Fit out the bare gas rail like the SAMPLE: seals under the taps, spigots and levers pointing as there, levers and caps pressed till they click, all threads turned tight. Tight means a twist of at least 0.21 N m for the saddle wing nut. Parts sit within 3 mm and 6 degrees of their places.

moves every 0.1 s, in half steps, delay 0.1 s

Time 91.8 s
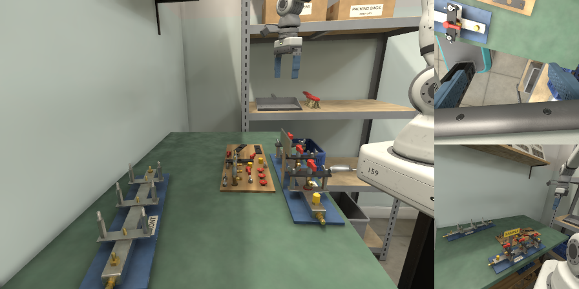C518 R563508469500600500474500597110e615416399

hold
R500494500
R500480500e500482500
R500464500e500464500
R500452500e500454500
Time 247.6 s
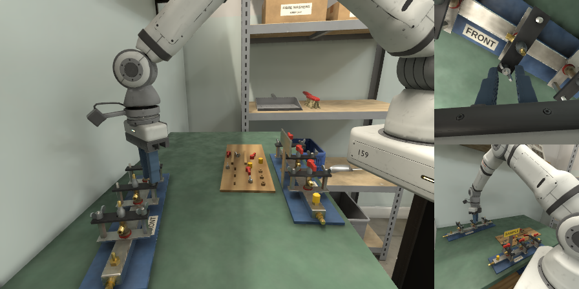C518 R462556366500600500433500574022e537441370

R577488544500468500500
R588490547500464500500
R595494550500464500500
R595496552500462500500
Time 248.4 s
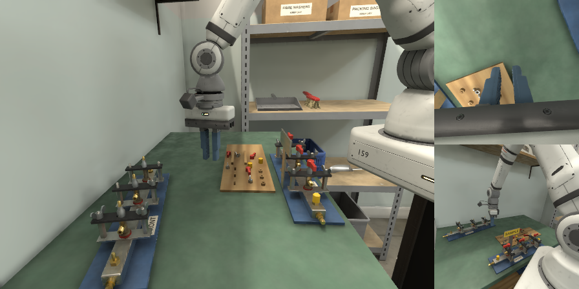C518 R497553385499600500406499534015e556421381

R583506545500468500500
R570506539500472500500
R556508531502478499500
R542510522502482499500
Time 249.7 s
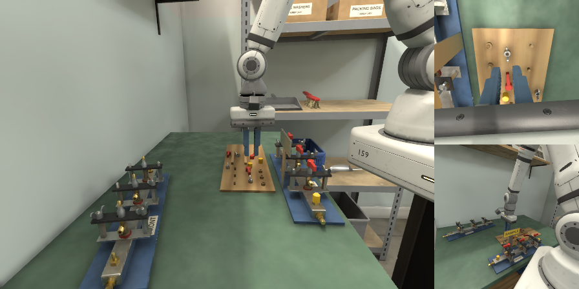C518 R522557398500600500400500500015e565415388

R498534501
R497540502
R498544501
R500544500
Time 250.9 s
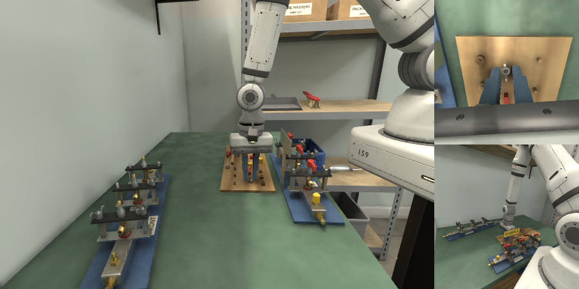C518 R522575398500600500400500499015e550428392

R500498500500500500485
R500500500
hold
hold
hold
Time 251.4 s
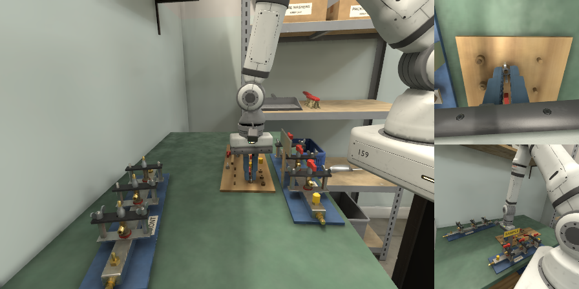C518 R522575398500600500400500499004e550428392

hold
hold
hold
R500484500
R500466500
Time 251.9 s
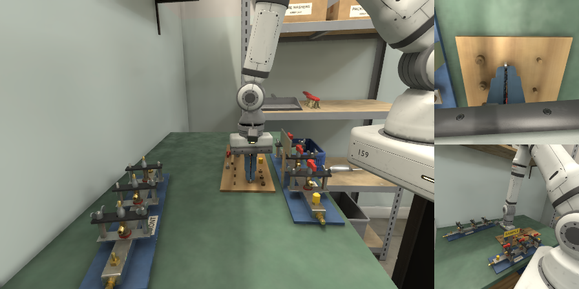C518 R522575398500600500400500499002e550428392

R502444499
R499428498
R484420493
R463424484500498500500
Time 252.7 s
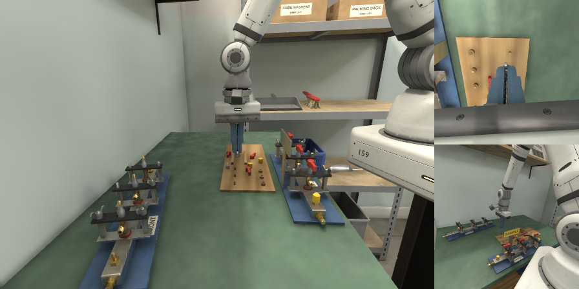C518 R509552393500600500400500498002e563417385

R403484458500496500500
R402488456498496501500
R402490456498496501500
R403490458501496502500
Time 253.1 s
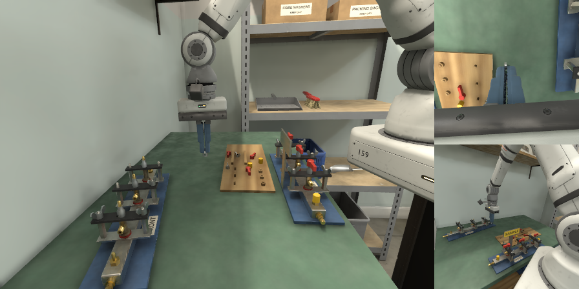C518 R489548383501600500400501495002e554423380

R405494457501496502500
R404496455498496501500
R402500456498496501500
R403502458501496502500
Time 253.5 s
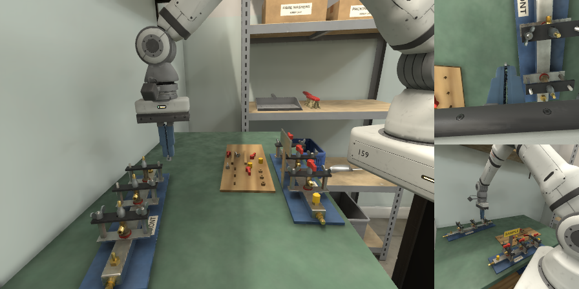C518 R468547374501600500400501492002e543433375

R414506461501496502500
R427510468
R445514476498498501500
R460516481
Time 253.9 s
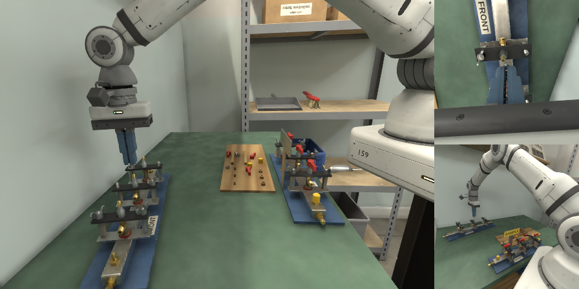C518 R449548366501600501401501489002e533448371

R475516489
R486514496
R495510498
hold
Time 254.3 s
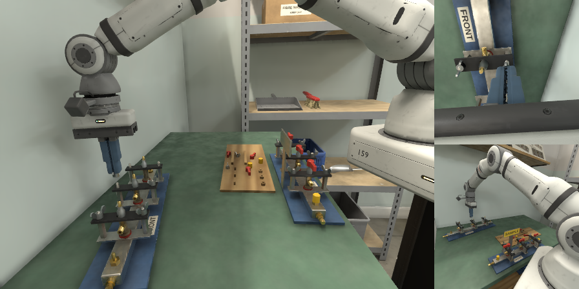C518 R443551363500600500401500488002e529455369

hold
hold
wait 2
R501502502
R501506502
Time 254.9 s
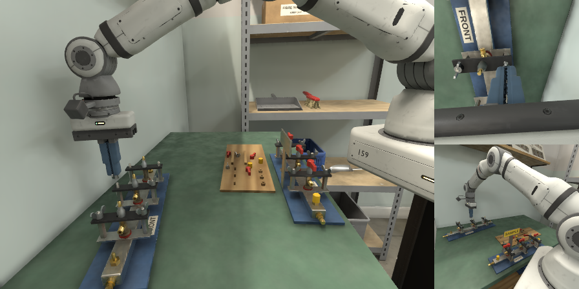C518 R443552363500600500401500488002e528456369

R501508502
R503508501
R503508501
R500508500
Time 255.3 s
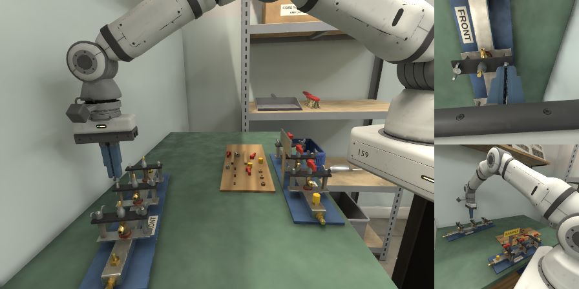C518 R443554363500600500401500488002e528456369

R500510500
R500510500
R500508500
R500508500
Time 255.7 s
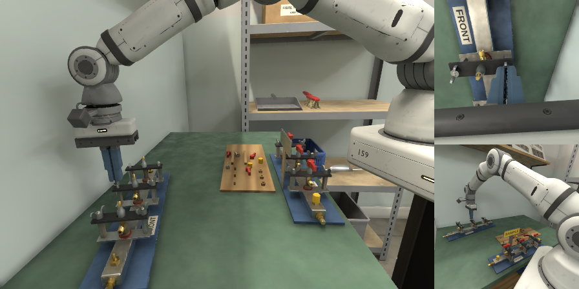C518 R443556363500600500401500488002e528457369

hold
R500504500
R500500500
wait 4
R500500500500500500525
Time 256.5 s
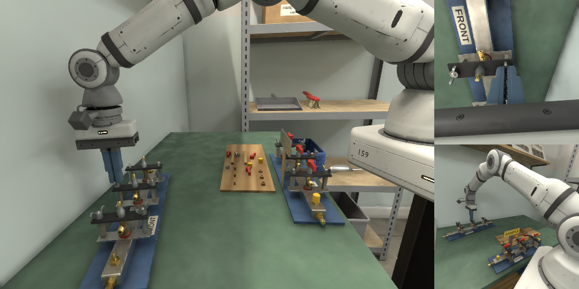C518 R443557364500600500401500488002e527458369

hold
hold
hold
hold
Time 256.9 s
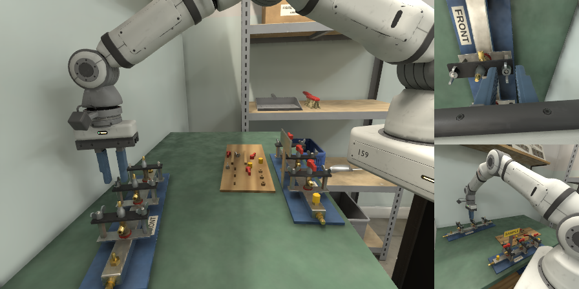C518 R443557364500600500401500488027e527458369

hold
R498500492
R492500477
R483500470
R476500474
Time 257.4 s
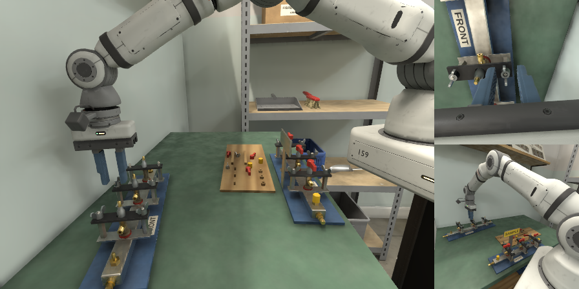C518 R442557362500600500401500488027e527459368

R472500491
R470500508
R473500522
R483500535
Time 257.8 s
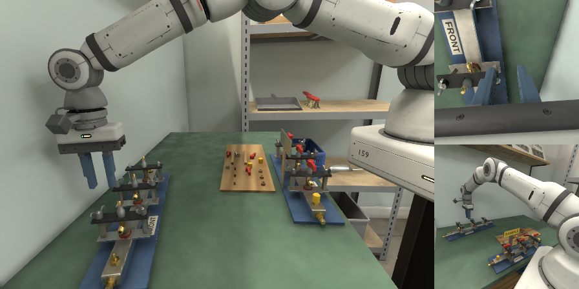C518 R437557359501600500401501488028e524466367

R496500539
R508498539
R520498528
R530498508
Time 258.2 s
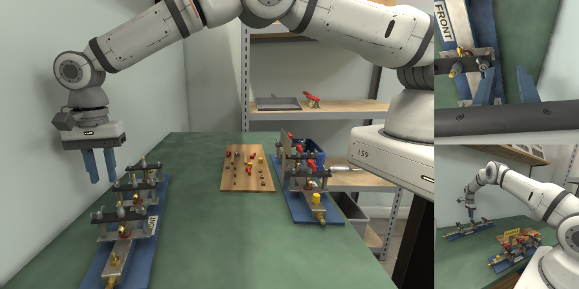C518 R436557366500600500401500489027e524467371

R531500494
R529500479
R518498467
R504498459
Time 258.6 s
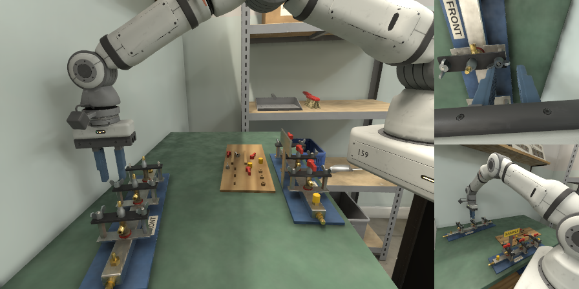C518 R441557366500600500401500489027e526460370

R491500464
R481500474
R474500490
R469500506
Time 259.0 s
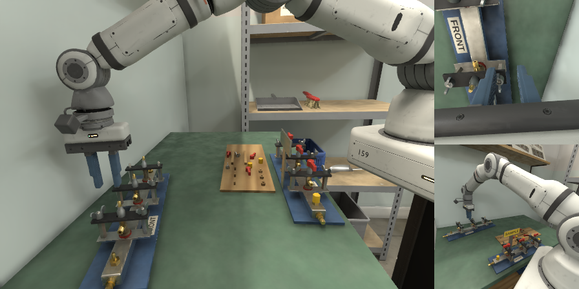C518 R440557359501600500401501488028e526462367

R473500522
R483500535
R496500539
R508500539
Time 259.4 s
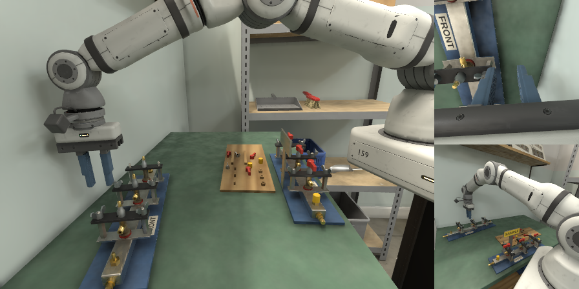C518 R436557362501600500401501489027e523469369

R520500528
R531498510
R532498496
R528498480
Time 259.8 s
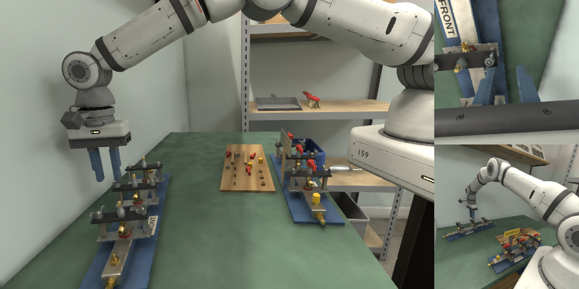C518 R438557367500600500401500489027e525463371

R518500467
R506500458
R492500461
R479500475
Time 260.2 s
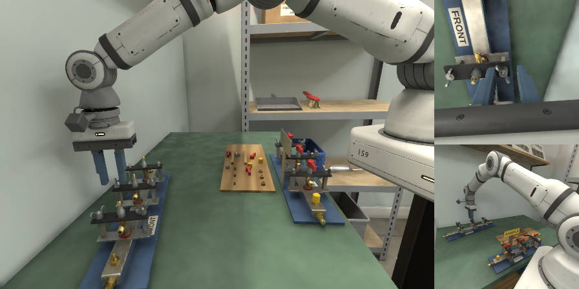C518 R442557362500600500401500488027e527460368

R472500491
R470500508
R473500522
R483500535
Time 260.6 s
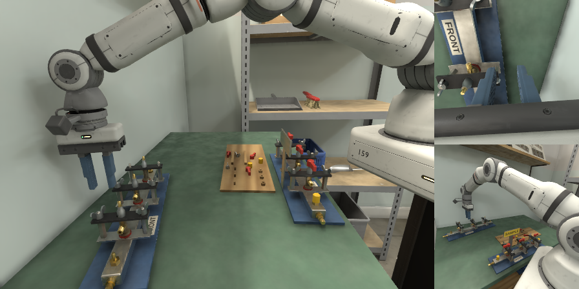C518 R437557359501600500401501488028e524466367

R496500539
R508500539
R520498528
R531498510
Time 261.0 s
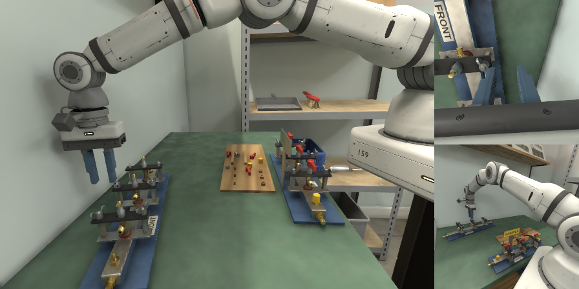C518 R436557366500600500401500489027e524467371

R531498494
R528498480
R518498467
R506500458
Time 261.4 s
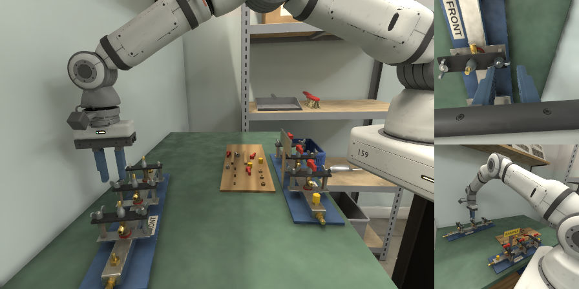C518 R441557366500600500401500489027e526460370

R492500461
R479500475
R473500492
R470500508
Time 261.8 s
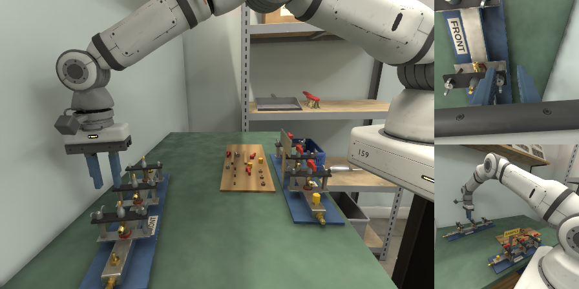C518 R440557359501600500401501488028e526463367

R473500522
R483500535
R496500539
R508500539
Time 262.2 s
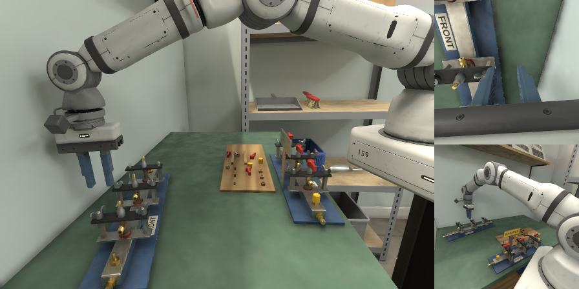C518 R436557362501600500401501489027e523469369

R521500529
R529500511
R531500494
R528498480
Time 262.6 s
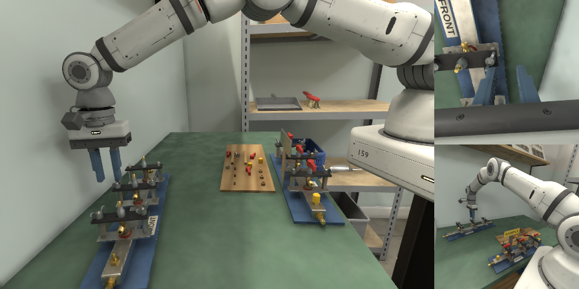C518 R438558367500600500401500489027e525463371

R519498473
R510498481
hold
hold
